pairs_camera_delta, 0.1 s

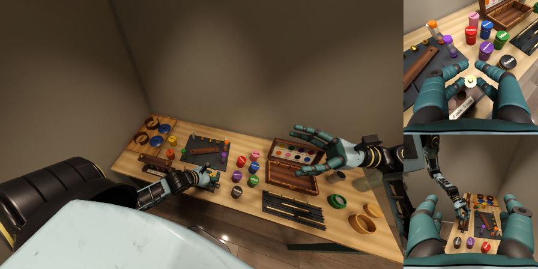R 285 44 400, -97 -9 23, 20 -84 50, 112, tips 19 -66 131, 19 66 131, -19 66 131, -19 -66 131. L 59 185 658, 67 6 74, 53 66 -53, 9, tips 19 14 130, 19 -11 129, -19 -17 131, -19 17 131. Base. Camera 748, 0 -63 -78

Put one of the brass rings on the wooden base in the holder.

R: position x=+0 y=+0 z=+0 rotation rx=+0.1 ry=+0.0 rz=+0.0 | L: position x=+0 y=+26 z=+31 rotation rx=+0.0 ry=+0.0 rz=+0.0 thumb thumb_x=+0 thumb_y=+0 thumb_z=+0 index index_x=+0 index_y=+0 index_z=+0 middle middle_x=+0 middle_y=+7 middle_z=-1 ring ring_x=+0 ring_y=-7 ring_z=-1
